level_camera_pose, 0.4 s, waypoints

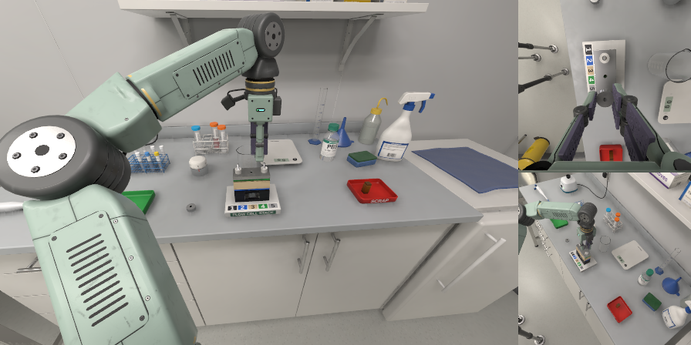R 1 242 445, -1 100 0, -3 0 100, 24. Base. Camera 421, 0 57 82, 100 0 0
R500560361499600500497500600024 B500500500

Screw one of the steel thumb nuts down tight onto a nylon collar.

R504564362500600500481500598018
